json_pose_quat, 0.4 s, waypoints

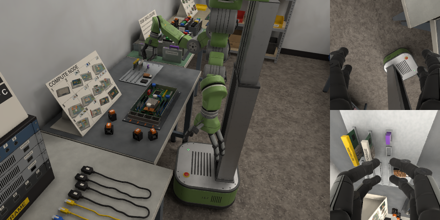R 501 -304 101, 24 27 -93, -96 22 -18, 16, tips 18 -16 147, 18 16 147, -18 16 147, -18 -16 147. L 114 607 179, 0 0 -100, 81 -58 0, 126, tips 18 74 147, 18 -74 147, -18 -74 147, -18 74 147. Base. Camera 197 1362 863, 8 -81 -58, -99 -13 4
{"right": {"position": [0.501, -0.304, 0.101], "rotation": [0.180, -0.623, 0.760, 0.027], "gripper": 0.016, "thumb": [0.018, -0.016, 0.147], "index": [0.018, 0.016, 0.147], "middle": [-0.018, 0.016, 0.147], "ring": [-0.018, -0.016, 0.147]}, "left": {"position": [0.114, 0.607, 0.179], "rotation": [0.002, 0.889, 0.457, 0.001], "gripper": 0.126, "thumb": [0.018, 0.074, 0.147], "index": [0.018, -0.074, 0.147], "middle": [-0.018, -0.074, 0.147], "ring": [-0.018, 0.074, 0.147]}, "base": [0.000, 0.000, 0.000]}

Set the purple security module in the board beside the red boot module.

{"right": {"position": [0.498, -0.319, 0.085], "rotation": [0.181, -0.624, 0.760, 0.023], "gripper": 0.015}, "left": {"position": [0.115, 0.606, 0.180], "rotation": [0.002, 0.889, 0.457, 0.000]}}
